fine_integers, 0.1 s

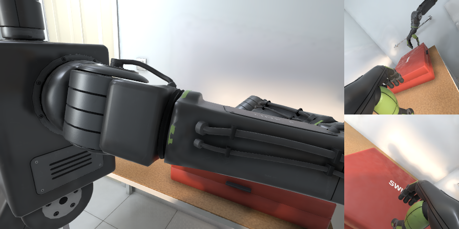R 510 -238 184, 18 5 -98, 95 23 19, 45, tips 15 17 124, 21 77 126, 4 77 125, -12 77 122, -28 79 109. L 373 224 201, 26 -39 -88, -47 75 -47, 62, tips 15 -9 125, 21 -85 125, 4 -85 125, -13 -86 122, -27 -87 109. Base. Camera -93 -436 501, 72 61 -33, 65 -76 4
50968,-23819,18449,18678,23756,2300,4462,1474,1725,12431,2127,7685,12569,389,7689,12511,-1240,7741,12178,-2783,7944,10892,37305,22444,20084,-8081,28025,-6933,6154,1515,-853,12454,2137,-8494,12525,390,-8520,12513,-1264,-8628,12158,-2718,-8686,10920,0,0,0

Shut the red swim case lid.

50924,-23877,19144,18720,23804,2115,5203,1477,1370,12431,2127,8085,12569,390,8033,12510,-1240,8141,12178,-2783,8344,10892,37297,22444,20090,-8083,28026,-6929,6710,1467,-555,12454,2135,-8809,12524,391,-8737,12513,-1264,-8828,12158,-2684,-8730,10914,-12,0,1
